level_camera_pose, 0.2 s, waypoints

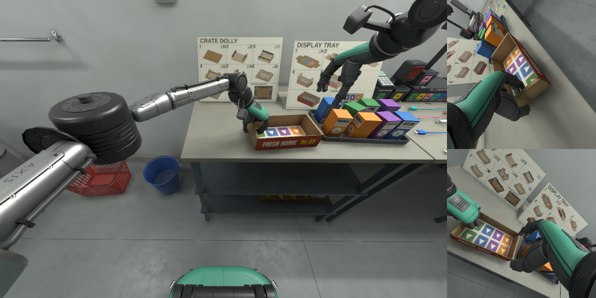R 301 207 400, 0 100 -1, 1 1 100, 64, tips 15 8 125, 24 86 126, 6 87 125, -10 40 67, -21 39 59. L 116 389 455, -8 98 17, -99 -7 -7, 34, tips 15 -23 124, 24 -72 125, 7 -71 125, -10 -40 72, -21 -39 59. Base. Head 0 38. Camera 436, 0 74 67, 100 0 0
R575552350500600499501501600064t500500500i500500500m500500500r500500500l500500500 L529597364492598517401493493034t500500500i500500500m500500500r500500500l500500500 B500500500 E500500

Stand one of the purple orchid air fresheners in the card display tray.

R575552350500600499499501600064l501500499 L524579362500600500401500487042t500504500i500496500m500496500r500500495l501500500 E503500
